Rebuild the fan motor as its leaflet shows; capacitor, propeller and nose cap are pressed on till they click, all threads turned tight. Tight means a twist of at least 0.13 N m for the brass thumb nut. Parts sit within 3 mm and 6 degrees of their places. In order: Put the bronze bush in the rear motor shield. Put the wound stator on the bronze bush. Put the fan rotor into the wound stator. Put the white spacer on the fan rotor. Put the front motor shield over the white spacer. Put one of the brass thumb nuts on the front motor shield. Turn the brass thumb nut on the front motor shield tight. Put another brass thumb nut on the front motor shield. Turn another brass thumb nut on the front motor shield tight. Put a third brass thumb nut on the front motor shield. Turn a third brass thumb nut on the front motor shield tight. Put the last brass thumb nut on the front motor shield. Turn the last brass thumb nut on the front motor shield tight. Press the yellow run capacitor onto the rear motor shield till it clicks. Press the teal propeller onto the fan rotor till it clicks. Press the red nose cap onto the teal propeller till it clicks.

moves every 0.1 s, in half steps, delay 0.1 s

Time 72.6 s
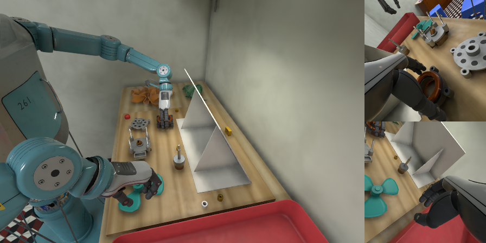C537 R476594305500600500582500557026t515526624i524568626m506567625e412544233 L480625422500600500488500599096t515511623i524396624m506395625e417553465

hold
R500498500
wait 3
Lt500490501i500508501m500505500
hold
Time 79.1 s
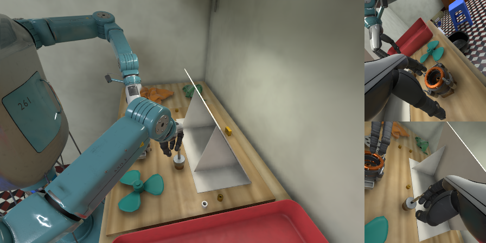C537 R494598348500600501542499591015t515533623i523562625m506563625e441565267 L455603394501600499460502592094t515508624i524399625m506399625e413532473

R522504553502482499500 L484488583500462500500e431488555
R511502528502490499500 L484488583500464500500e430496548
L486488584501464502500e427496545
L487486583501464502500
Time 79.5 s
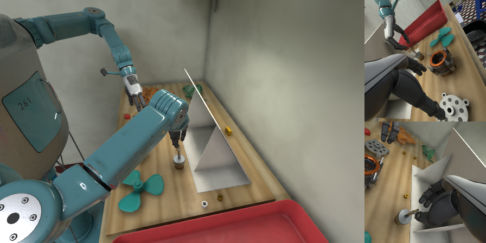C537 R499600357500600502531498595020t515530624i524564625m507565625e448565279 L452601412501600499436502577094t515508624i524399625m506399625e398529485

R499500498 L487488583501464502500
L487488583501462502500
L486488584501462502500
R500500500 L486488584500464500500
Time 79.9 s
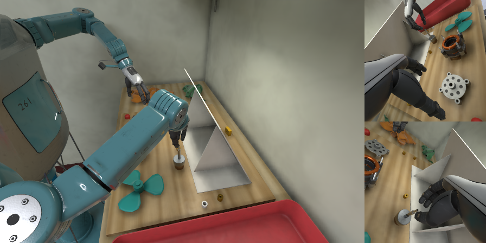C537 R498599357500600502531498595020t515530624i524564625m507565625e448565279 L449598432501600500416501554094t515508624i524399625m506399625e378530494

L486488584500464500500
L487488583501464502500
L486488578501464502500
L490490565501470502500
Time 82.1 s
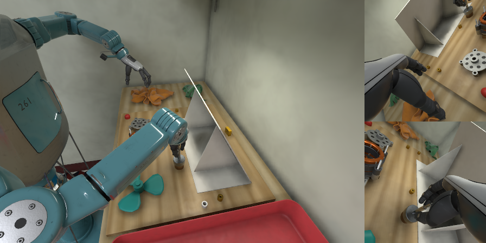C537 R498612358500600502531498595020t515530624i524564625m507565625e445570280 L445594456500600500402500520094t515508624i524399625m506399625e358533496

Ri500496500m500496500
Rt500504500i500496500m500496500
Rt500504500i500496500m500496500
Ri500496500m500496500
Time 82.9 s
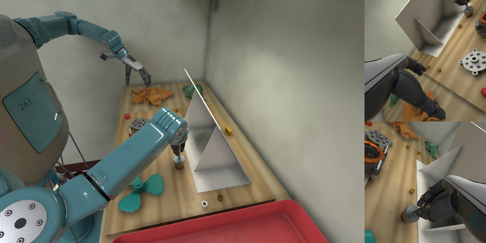C537 R498611357500600502531498595004t516538625i524554625m506557626e445570280 L445594456500600500402500520094t515508624i524399625m506399625e358533496

Rt500506498i499499499m500495498
hold
Rm500497499
hold
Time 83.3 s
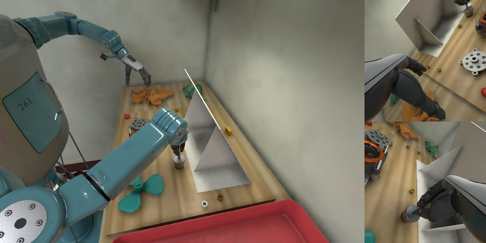C537 R498612357500600502531498595002t516539624i523553625m507558625e445570280 L445594456500600500402500520094t515508624i524399625m506399625e358533496

hold
R500494500m499496499
R500488500
R498474501
R497460503i500498499m500495497 L500500500
R490446506t500506498i500497499
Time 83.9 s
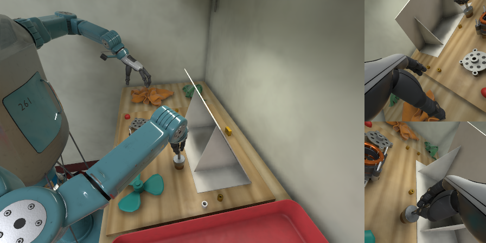C537 R498609357500600502531498595001t516539624i523553625m506557626e446569280 L445594456500600500402500520094t515508624i524399625m506399625e358533496

R478444511t500505498
R459448523m500498500
R441452533t500504498
R426458540t501503499
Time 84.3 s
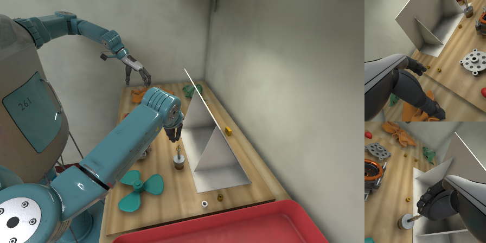C537 R493598360501600502531498595000t515543623i524552625m506553623e447566279 L445594456500600500402500520094t515508624i524399625m506399625e358533496

R419462544t500499502i500498501m500499502
R418462545m500498501
R418464545t500501501
R418472545t500504499i499497499m500498499
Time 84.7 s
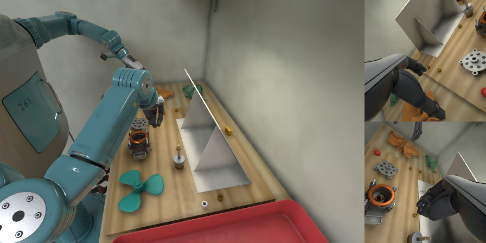C537 R476589369501600502532498595000t515541624i524552626m506552625e448565281 L445594456500600500402500520094t515508624i524399625m506399625e358533496

R425484542t501506498i499497499m500497499
R457496524t500504499m500498499
R488500508
hold
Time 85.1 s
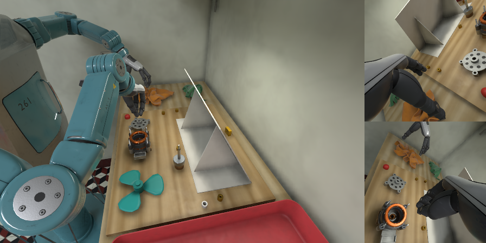C537 R462585377501600502532498595000t515542624i524551626m506551625e449566287 L445594456500600500402500520094t515508624i524399625m506399625e358533496

R500500500500500500500
Ri500498499
hold
hold
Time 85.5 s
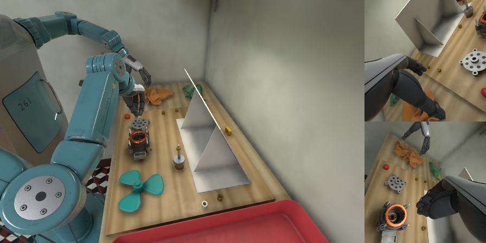C537 R462585377501600502532498595000t515542625i524550626m506551625e449566287 L445594456500600500402500520094t515508624i524399625m506399625e358533496

hold
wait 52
R519508489
R543516476t500501499i499500500m500501500
R565526465t500495499i501507500m500506500
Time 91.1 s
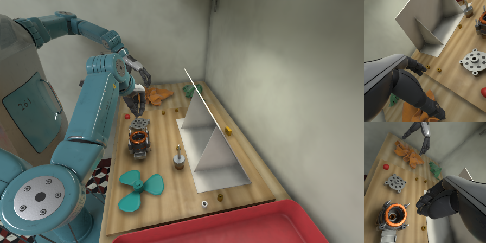C537 R463586376501600502532498595000t515542625i524551625m506551625e449566286 L445594456500600500402500520094t515508624i524399625m506399625e358533496

R577530457t500489500i500511500m500512500
R584532453t500488500m500512500
R584532453i499509500
R584534453
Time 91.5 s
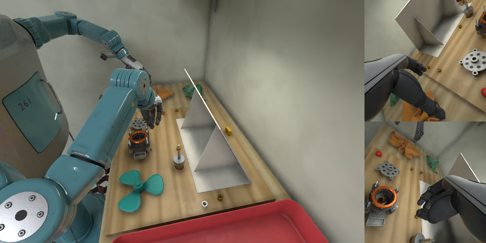C537 R479592368500600502531498595012t515534624i524559625m506561625e447566280 L445594456500600500402500520094t515508624i524399625m506399625e358533496

R579532457i500503500
R565526465
R547518475
R525510486
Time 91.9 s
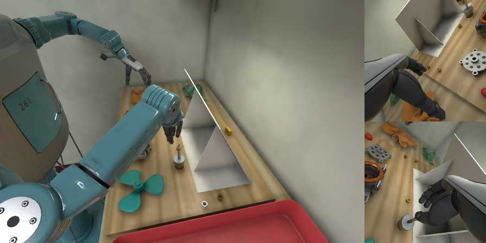C537 R495598359500600502532498595020t515530624i524564625m506564625e447566279 L445594456500600500402500520094t515508624i524399625m506399625e358533496

hold
hold
hold
R497516503
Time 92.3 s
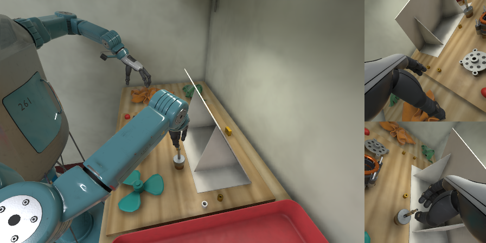C537 R499600357500600502532498595020t515530624i524564625m506564625e447565280 L445594456500600500402500519094t515508624i524399625m506399625e358533496

R497534503500498500500
R496542501
R497540500
R498536501
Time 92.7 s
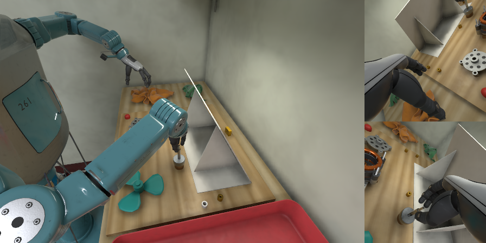C537 R498606357500600502531498595020t515530624i524564625m506564625e446568280 L445594456500600500402500520094t515508624i524399625m506399625e358533496

R500530500
R500518500
hold
hold
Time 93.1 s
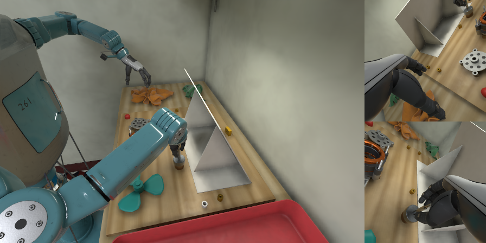C537 R498612358500600502531498595020t515530624i524564625m506564625e445571280 L445594456500600500402500520094t515508624i524399625m506399625e358533496

hold
Rt500505500i500495500m500496500
hold
Ri500495500m500495500
Rt500504500i500494500m500495500
Rt500503500i500495500m500495500
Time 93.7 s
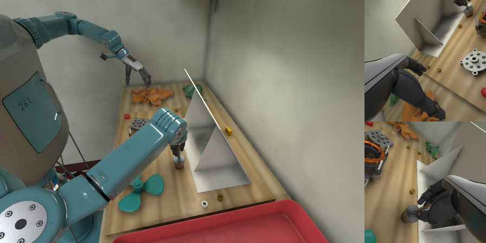C537 R498612358500600502531498595011t515534624i524560626m506561625e445571280 L445594456500600500402500520094t515508624i524399625m506399625e358533496

Rt500503500i500494500m500495500
Rt500504500i500494500m500497500
Rt500501499i500499499m500499499
Rt500504498i499498498m500498498
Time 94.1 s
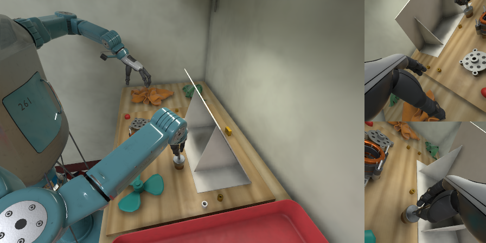C537 R498611358501600502531498595004t515536624i524554626m506557626e445570280 L445594456500600500402500520094t515508624i524399625m506399625e358533496

Rt500505498m500497498
Ri499499500m500496499
hold
hold
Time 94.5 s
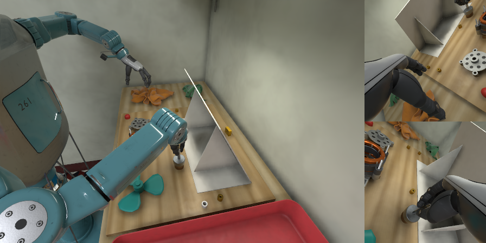C537 R498612357500600502531498595002t515538624i523552624m506557625e445571280 L445594456500600500402500520094t515508624i524399625m506399625e358533496

hold
R500496500
R500492500i500499499
R500486500
R500484500t500505499m500495498
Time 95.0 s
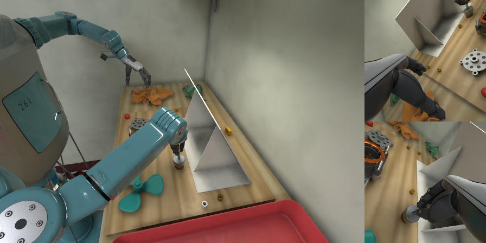C537 R498611358500600502531498595002t515538624i523552625m507557626e445570280 L445594456500600500402500520094t515508624i524399625m506399625e358533496

R500488500t500506498i500498499m499495497
Rt500507498m499494497
R500496500
hold
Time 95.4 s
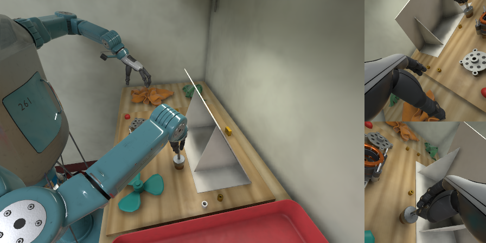C537 R498609358500600502531498595000t516538624i523551624m506556625e445570280 L445594456500600500402500520094t515508624i524399625m506399625e358533496

R500500500t500504499i500499500m500496498
R500500500t500501499i500499500m500499499
Rt500499500i500501500m500501500
Rt500498500i500502500m500501500
Rt500498500i500503500m500502500
Rt500497500i500504500m500503500
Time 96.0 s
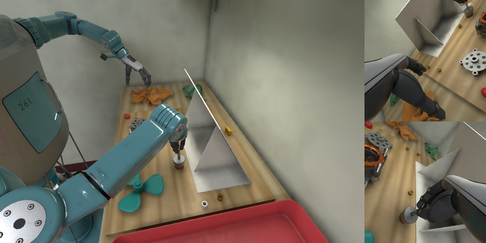C537 R498609357500600502531498595002t516537624i523551624m506558626e445569280 L445594456500600500402500520094t515508624i524399625m506399625e358533496

Rt500495500i500508500m500506500
Ri500508501
Ri500507502m500503500
Rt499498500i500504501
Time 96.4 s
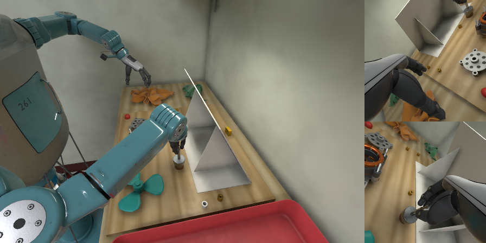C537 R498609358501600502531498595013t516533624i523558624m506563626e445569280 L445594456500600500402500520094t515508624i524399625m506399625e358533496

hold
R502506499i500501500
R503512500t500499501
R503516500
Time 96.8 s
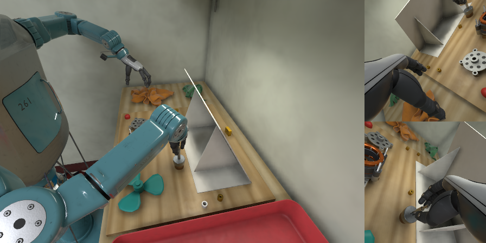C537 R498610357500600502531498595017t515531624i524562625m506564626e445570280 L445594456500600500402500520094t515508624i524399625m506399625e358533496

R502516499
hold
hold
hold
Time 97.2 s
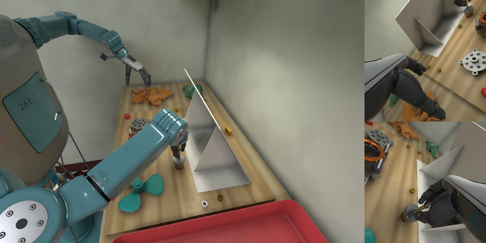C537 R498612357500600502531498595018t515530625i524563625m506564626e445571281 L445594456500600500402500520094t515508624i524399625m506399625e358533496

R501500502t500506500i500495500m501494500
hold
Rt500506500i500495500m500494500
Rt500506500i500494500m500494500
Rt500506500i500495500m500494500
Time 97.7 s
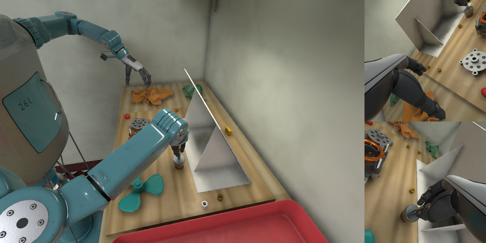C537 R499612357500600502531498595007t515536625i524558626m507557626e445571281 L445594456500600500402500520094t515508624i524399625m506399625e358533496

Rt500501500i500494500m500494500
Rt500504498i500498499m500498498
Rt501509496i499497498m499497497
Rt501514495i499497498m499496497
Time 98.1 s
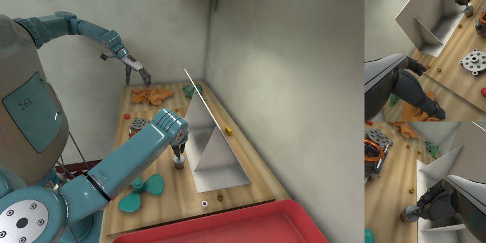C537 R499612357501600502531498595003t515537625i524554626m507554626e445571281 L445594456500600500402500520094t515508624i524399625m506399625e358533496

Ri499496498
Rt500508498i499497499m500497499
R500498500
hold
